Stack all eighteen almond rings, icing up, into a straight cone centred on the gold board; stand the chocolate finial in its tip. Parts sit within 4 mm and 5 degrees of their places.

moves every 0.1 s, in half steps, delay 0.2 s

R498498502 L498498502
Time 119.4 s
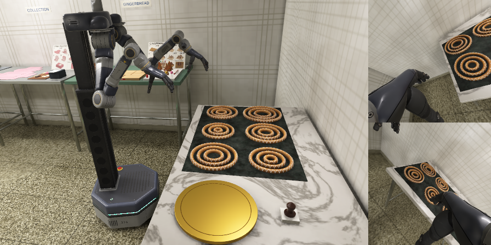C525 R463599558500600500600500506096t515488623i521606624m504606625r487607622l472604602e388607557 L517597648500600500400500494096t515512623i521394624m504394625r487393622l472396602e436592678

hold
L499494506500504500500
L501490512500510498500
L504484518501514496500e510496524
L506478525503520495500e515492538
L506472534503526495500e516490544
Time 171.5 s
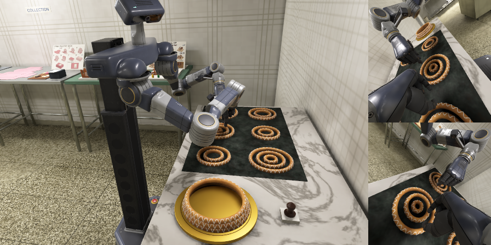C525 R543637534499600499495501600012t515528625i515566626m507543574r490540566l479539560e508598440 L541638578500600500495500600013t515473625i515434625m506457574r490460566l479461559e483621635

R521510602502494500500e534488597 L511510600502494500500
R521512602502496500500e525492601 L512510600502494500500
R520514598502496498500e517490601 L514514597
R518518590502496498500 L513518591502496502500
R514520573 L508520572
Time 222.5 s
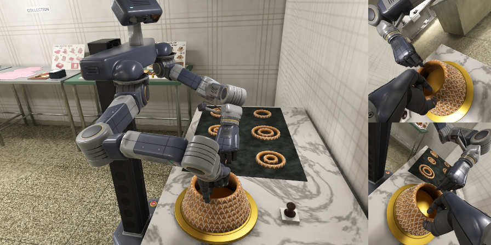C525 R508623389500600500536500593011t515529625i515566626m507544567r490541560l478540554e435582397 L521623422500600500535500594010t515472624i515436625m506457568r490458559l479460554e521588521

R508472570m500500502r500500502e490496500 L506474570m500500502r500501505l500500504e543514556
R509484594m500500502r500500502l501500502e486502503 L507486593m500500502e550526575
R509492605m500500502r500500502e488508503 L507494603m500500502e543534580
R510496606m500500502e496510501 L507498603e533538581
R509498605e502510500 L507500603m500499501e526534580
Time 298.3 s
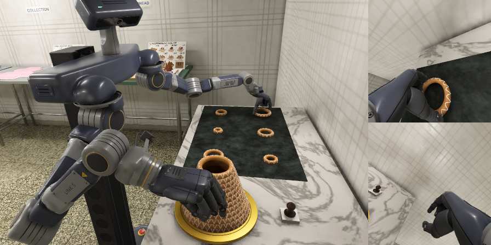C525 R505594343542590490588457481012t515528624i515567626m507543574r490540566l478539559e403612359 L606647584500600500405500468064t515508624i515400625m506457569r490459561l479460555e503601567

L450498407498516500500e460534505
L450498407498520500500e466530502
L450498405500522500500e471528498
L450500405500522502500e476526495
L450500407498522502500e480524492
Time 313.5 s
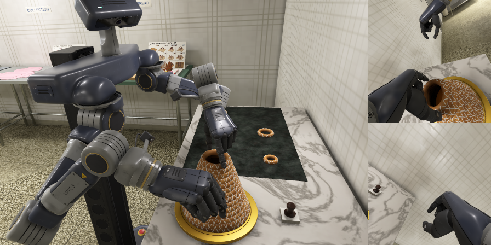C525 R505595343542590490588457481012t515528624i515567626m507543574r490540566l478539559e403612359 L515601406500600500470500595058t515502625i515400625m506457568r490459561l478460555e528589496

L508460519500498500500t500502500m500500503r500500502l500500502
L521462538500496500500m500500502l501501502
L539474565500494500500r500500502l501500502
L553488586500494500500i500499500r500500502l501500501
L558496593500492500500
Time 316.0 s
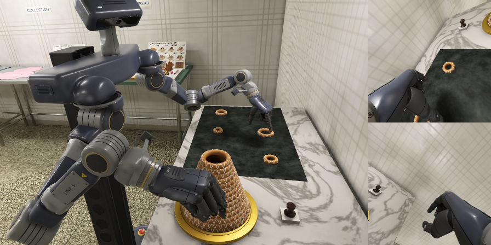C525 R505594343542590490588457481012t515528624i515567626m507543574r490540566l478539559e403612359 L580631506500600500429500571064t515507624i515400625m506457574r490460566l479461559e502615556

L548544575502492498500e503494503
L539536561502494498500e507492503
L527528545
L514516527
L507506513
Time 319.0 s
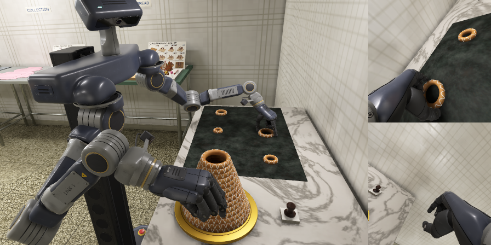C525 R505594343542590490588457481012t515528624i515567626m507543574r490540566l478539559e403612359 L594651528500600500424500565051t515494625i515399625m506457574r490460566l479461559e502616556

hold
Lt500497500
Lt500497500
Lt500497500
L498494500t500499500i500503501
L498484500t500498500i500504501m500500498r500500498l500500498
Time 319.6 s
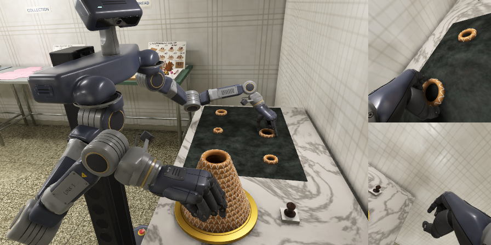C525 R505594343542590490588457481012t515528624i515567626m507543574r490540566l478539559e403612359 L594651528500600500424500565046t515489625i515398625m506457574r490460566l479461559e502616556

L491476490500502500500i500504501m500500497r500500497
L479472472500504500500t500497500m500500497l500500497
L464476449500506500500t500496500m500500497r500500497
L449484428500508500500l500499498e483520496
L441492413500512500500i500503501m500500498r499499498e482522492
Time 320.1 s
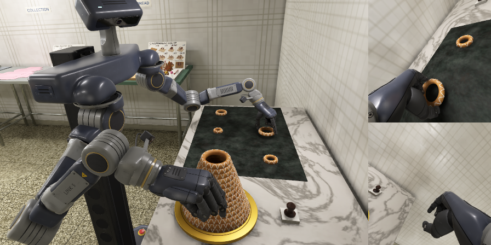C525 R505594343542590490588457481012t515528624i515567626m507543574r490540566l478539559e403612359 L591646523500600500425500566046t515489625i515400625m506457571r491460563l479461557e501616557

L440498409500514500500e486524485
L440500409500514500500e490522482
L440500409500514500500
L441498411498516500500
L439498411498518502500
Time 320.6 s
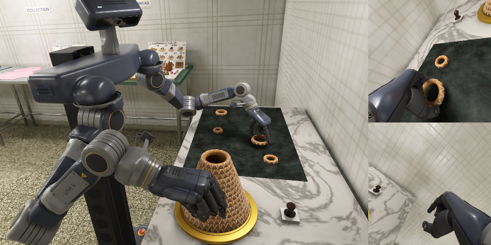C525 R505594343542590490588457481012t515528624i515567626m507543574r490540566l478539559e403612359 L576645499501600500433500575045t515489625i515400626m506457568r490459561l478460555e497622554

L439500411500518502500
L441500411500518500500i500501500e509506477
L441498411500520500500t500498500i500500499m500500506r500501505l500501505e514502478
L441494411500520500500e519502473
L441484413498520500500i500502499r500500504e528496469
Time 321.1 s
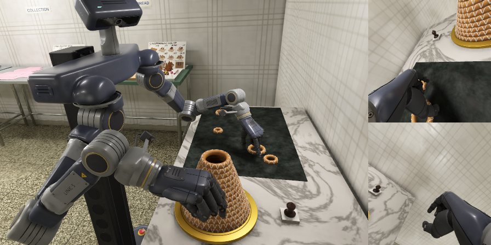C525 R505594343542590490588457481012t515528624i515567626m507543574r490540566l478539559e403612359 L561645477500600500445500584040t515486625i515404626m506457568r490459561l478460555e497626547

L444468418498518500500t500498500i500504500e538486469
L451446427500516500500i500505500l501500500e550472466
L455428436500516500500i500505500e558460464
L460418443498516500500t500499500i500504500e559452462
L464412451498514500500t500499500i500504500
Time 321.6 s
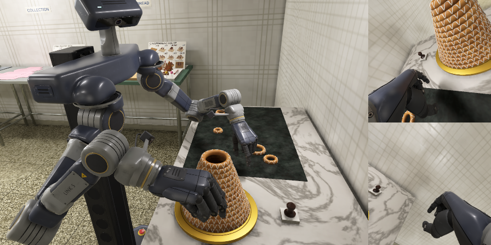C525 R505594343542590490588457481012t515528624i515567626m507543574r490540566l478539559e403612359 L545636452500600501463499593035t515483625i515408626m506457574r490460566l479461560e507623539

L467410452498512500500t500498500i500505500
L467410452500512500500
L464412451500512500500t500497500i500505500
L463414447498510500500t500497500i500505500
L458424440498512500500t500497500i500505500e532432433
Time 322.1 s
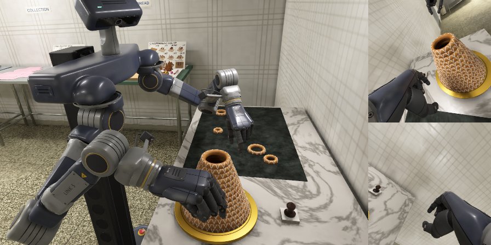C525 R505595343542590490588457481012t515528624i515567626m507543574r490540566l478539559e403612359 L536614439500600500473500596030t515481625i515415626m506457574r490460566l479461560e522608526

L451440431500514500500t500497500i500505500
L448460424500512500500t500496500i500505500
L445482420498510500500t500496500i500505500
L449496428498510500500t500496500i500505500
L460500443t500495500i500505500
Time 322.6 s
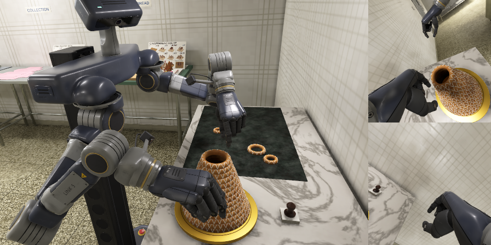C525 R505595343542590490588457480012t515528624i515567626m507543574r490540566l478539559e403612359 L523595418500600500486500599021t515476625i515424626m506457574r490460566l479461560e529592507

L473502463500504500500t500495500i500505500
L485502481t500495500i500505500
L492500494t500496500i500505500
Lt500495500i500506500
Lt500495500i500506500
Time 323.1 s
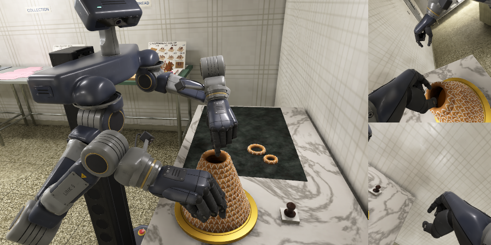C525 R505595343542590490588457481012t515528624i515567626m507543574r490540566l478539559e403612359 L515596406500600501490499600010t515469625i515431626m507457574r490460566l479461560e527589494

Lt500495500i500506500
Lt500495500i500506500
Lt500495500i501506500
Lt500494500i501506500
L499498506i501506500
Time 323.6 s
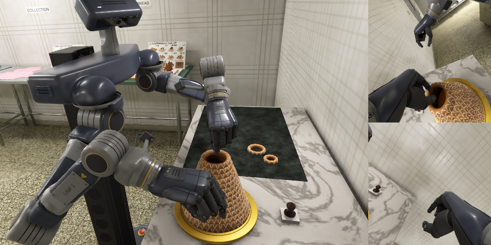C525 R505595343542590490588457481012t515528624i515567626m507543574r490540566l478539559e403612359 L515596405500600500490500600000t515461625i516440626m507457574r490460566l479461560e527589494

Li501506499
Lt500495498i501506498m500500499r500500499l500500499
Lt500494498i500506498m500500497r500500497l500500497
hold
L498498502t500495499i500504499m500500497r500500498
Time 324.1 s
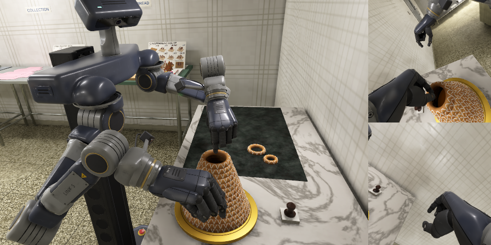C525 R505595343542590490588457481012t515528624i515567626m507543574r490540566l478539559e403612359 L515596406500600500490500600000t515458625i517446626m507457574r490460565l479461559e527589494

L499488504t500508501i499493501m500500499
L502478510t500532502i498470502m500500502r500500502l500500502
L517478529500496500500t500542501i497460500m500500504e509488523
L532484552498492500500t500540498i499463498m500500502r500500502e512496544
L546488574498490500500i501480497m500500501r500500501
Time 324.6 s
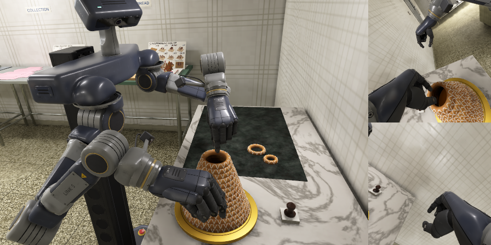C525 R505595343542590490588457481012t515528624i515567626m507543574r490540566l478539559e403612359 L515594407500600500490500600007t515468626i515436628m507457571r490460563l479461557e528587494

L554494586500488500500r500500501
L557502590502484500500
L557510590502482500500
L554522586500482500500
L552534583500482500500e484536575
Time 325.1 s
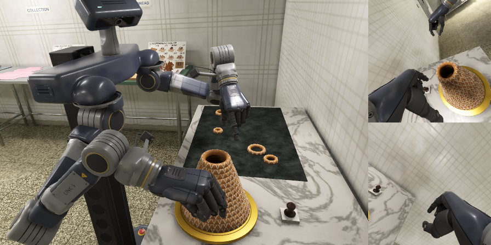C525 R505595343542590490588457481012t515528624i515567626m507543574r490540566l478539559e403612359 L530592428500600500478500597065t515507624i515399625m507457574r490460566l478461559e530590510

L551548579500480500500
L548558575500480500500
L545566572502482500500
L544568568502482500500
L544568566500482500500
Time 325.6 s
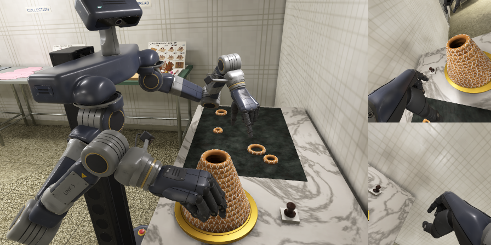C525 R505594343542590490588457481012t515528624i515567626m507543574r490540566l478539559e403612359 L545604450500600499460500592065t515508624i515399625m507457574r490460566l478461559e524602530

L542570568500482500500e451546546
L542568568500482498500
L542568568502484498500
L544568568502486500500
L544568566500486500500
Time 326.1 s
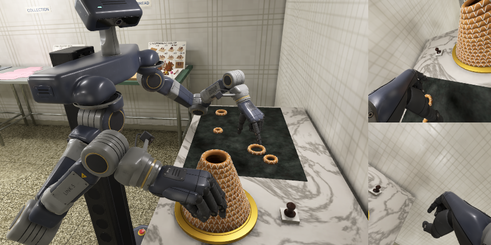C525 R505594343542590490588457481012t515528624i515567626m507543574r490540566l478539559e403612359 L557624468500600499445501584065t515508624i515399625m507457574r490460566l478461559e511616543

L544566566500486500500
L541560564500488500500
L533546556500492498500e476510514
L524532544500494498500
L516518527
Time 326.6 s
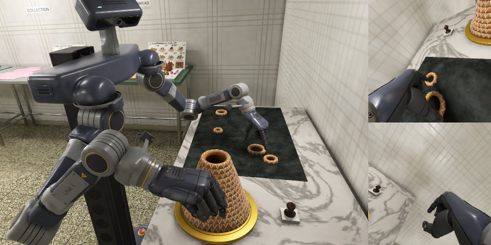C525 R505594343542590490588457481012t515528624i515567626m507543574r490540566l478539559e403612359 L568640484499600500436500577065t515508624i515399625m507457574r490460566l478461559e499624547

L509506514
L501500506
hold
hold
hold
hold
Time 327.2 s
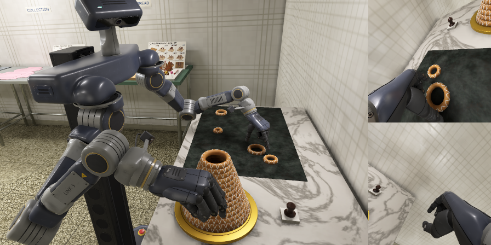C525 R505595343542590490588457481012t515528624i515567626m507543574r490540566l478539559e403612359 L573645491500600499434501575065t515508624i515399625m507457574r490460566l478461559e497625549

L498500498
hold
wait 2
L498512500t500496500i500506500
L496526499
L496526499t500496500i500505500
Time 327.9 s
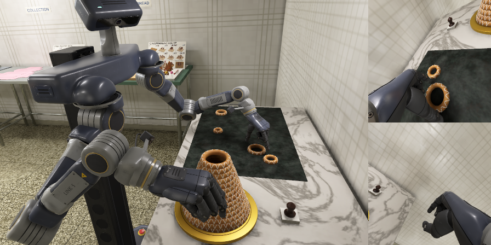C525 R505594343542590490588457481012t515528624i515567626m507543574r490540566l478539559e403612359 L572645490500600500434500575065t515508624i515399625m507457574r490460566l478461559e497625549

L498518500t500496500i500505500
Lt500496500i500505500
L498502500t500496500i500505500
Lt500496500i500505500
Lt500501500i500501500
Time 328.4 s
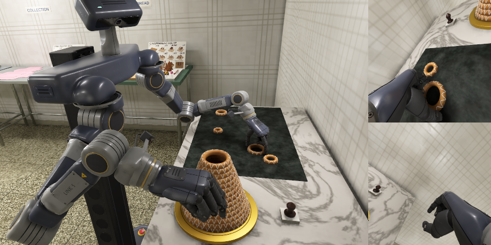C525 R505594343542590490588457481012t515528624i515567626m507543574r490540566l478539559e403612359 L572651490500600500434500575054t515501625i515408625m507457574r490460566l478461559e495627548

Lt500496500i500505500m500500499r500500499
Lm500500497r500500497l501500498
Lt500494500
Li500505501m500500497r500500497l501500497
Lm500500497r500499498
Lr500499498l500499498
hold
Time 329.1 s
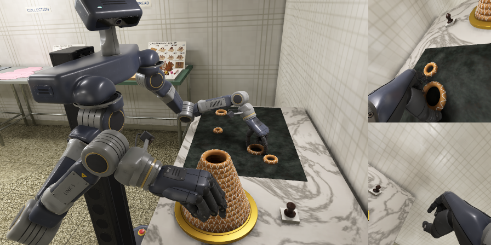C525 R505594343542590490588457481012t515528624i515567626m507543574r490540566l478539559e403612359 L572651490500600500434500575050t515499624i515411625m507457571r490460563l479461557e495627548

hold
L498490502
L498482498
L494474481
L488470458500502500500
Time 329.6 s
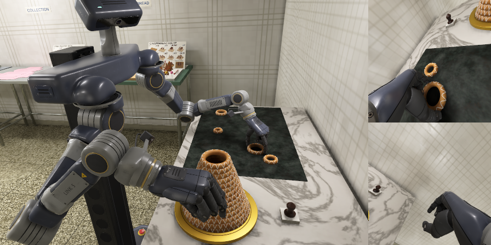C525 R505595343542590490588457481012t515528624i515567626m507543574r490540566l478539559e403612359 L572650490500600500434501575050t515499624i515411626m507457569r490459561l479460555e495627548

L481478433500506500500
L472488412500510500500e529490475
L464496404500512500500e528490471
L460494406500512500500
L457484411500514500500
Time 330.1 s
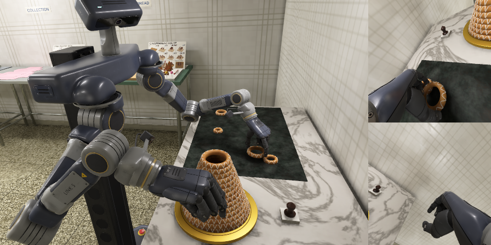C525 R505594343542590490588457481012t515528624i515567626m507543574r490540566l478539559e403612359 L568645475500600500437500578050t515499624i515411626m507457569r490459561l479460555e501625544

L456470416500514498500
L456450426500514498500
L457434436498514500500
L461422445498512500500
L465416453500510500500e550448466
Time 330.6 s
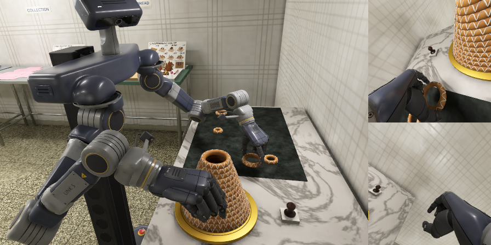C525 R505595343542590490588457481012t515528624i515567626m507543574r490540566l478539559e403612359 L556636449501600500449500586050t515499624i515411626m507457569r490459561l479460555e510621534

L465414457500510500500e549442464
L464414457498512500500
L462414457498512500500
L459416456500510500500
L454424451500512500500
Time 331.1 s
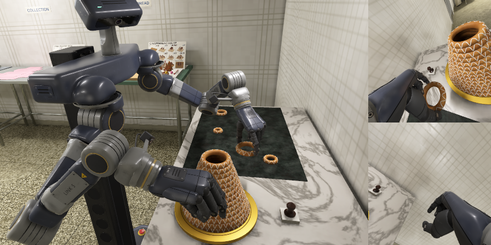C525 R505595343542590490588457481012t515528624i515567626m507543574r490540566l478539559e403612359 L546613436501600500459501591050t515499624i515411626m507457569r490459561l479460555e522608524

L446434445500512500500
L439452440500512500500
L432468436500512500500e505466439
L428486436498512500500e499474443
L427496441498510500500
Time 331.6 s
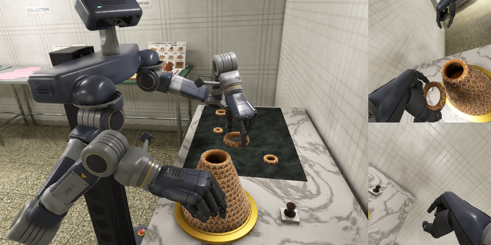C525 R505595343542590490588457480012t515528624i515567626m507543574r490540566l478539559e403612359 L532596420501600500469500595050t515499624i515411626m507457569r490459561l479460555e529594508

L438502453500508500500
L453502466
L473500481498502500500
L486500493
L494500499
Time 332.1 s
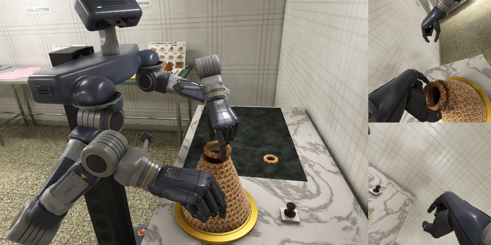C525 R505595342542590490588457480012t515528624i515567626m507543574r490540566l478539559e403612358 L516596406500600500476500597050t515499624i515411626m507457569r490459561l479460555e527589494

hold
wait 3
L499498504
hold
L499498504
hold
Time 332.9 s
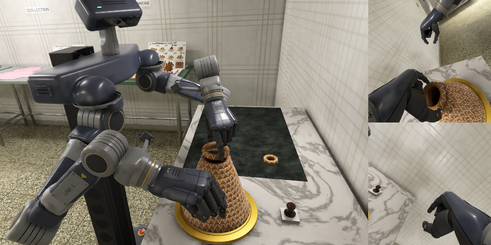C525 R505595343542590490588457481012t515528624i515567626m507543574r490540566l478539559e403612359 L515596406500600500476500597050t515499624i515411626m507457568r490459561l479460555e527590493

hold
L496510501
L496518499
L498516500
L498510502
hold
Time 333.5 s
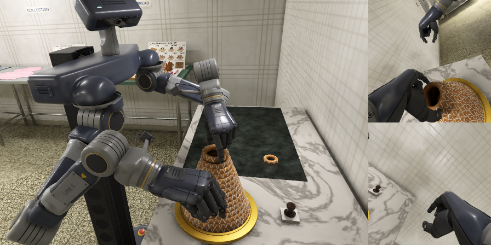C525 R505595343542590490588457481012t515528624i515567626m507543574r490540566l478539559e403612359 L515598405500600500476500597050t515499624i515411626m507457569r490459561l479460555e526591493

hold
L498500502
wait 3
Lt500497500i501502500
L498498502t500501500i500501500
L498496502t500502500i500499500
L498494502t500503500i500497500
L498490502t500503500i500496500
L497482503i500496500m500500502r500500502l500500501
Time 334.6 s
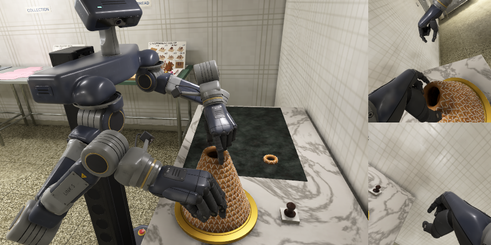C525 R505595343542590490588457481012t515528624i515567626m507543574r490540566l478539559e403612359 L515599405500600500476500597052t515501624i515410626m507457568r490459561l479460555e526592493

L497472503i500497500m500500504l500500502
L499464506t500499500m500500504r500501503
L502460520i500499500m500500503r500500502l500500502
L505460540r500500502
L510474570500498500500m500500501r500500502e514494544
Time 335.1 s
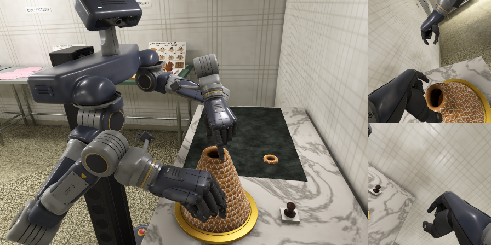C525 R505595343542590490588457481012t515528624i515567626m507543574r490540566l478539559e403612359 L515594405500600500476500597058t515503624i515405626m507457572r490460563l478460557e527588492

L514486595l500501501e516506568
L516496607500498500500e509522576
L518502607500496500500e505516587
L517508603l501500501e503506602
L515514603502498502500e495500614
